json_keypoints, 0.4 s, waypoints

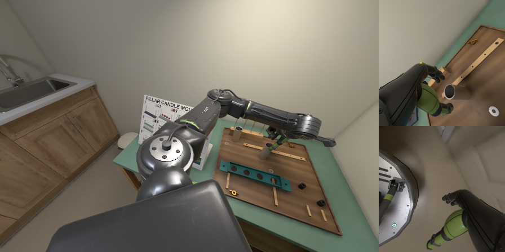R 123 -333 437, -71 23 -67, 61 -28 -74, 96, tips 15 -12 123, 21 106 124, 4 106 125, -13 107 122, -28 104 102. L 552 351 952, -15 14 -98, -68 -73 0, 60, tips 15 -9 125, 24 -84 126, 7 -85 125, -10 -40 66, -21 -39 60. Base. Head 73 42. Camera 47 80 1426, 22 71 -67, 96 -29 0
{"right": {"points": [208.0, -360.1, 517.2, 87.6, -316.8, 479.9, 158.6, -348.8, 393.9], "thumb": [15.0, -12.1, 123.1], "index": [21.1, 105.7, 124.2], "middle": [4.0, 106.4, 125.3], "ring": [-12.5, 106.7, 121.6], "little": [-28.1, 104.4, 102.2]}, "left": {"points": [569.6, 335.0, 1069.9, 524.7, 322.1, 952.3, 579.6, 380.6, 952.3], "thumb": [15.4, -9.2, 124.6], "index": [24.0, -84.0, 125.6], "middle": [6.7, -84.8, 125.2], "ring": [-9.8, -40.2, 65.8], "little": [-21.5, -38.8, 59.6]}, "base": [0.0, 0.0, 0.000], "head": [1.273, 0.730]}

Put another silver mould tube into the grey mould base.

{"right": {"points": [208.1, -359.8, 517.3, 87.6, -316.5, 480.0, 158.6, -348.6, 394.0], "thumb": [14.9, -12.0, 123.1], "index": [21.1, 105.6, 124.3], "ring": [-12.6, 106.7, 121.6]}, "left": {"points": [571.1, 334.7, 1042.3, 530.3, 327.6, 925.1, 574.8, 375.0, 924.8], "thumb": [15.4, -16.5, 124.6], "index": [23.5, -76.4, 125.6], "middle": [6.7, -76.0, 125.2], "ring": [-9.9, -40.5, 65.5], "little": [-21.2, -38.7, 59.7]}, "base": [-0.1, 0.0, 0.000]}
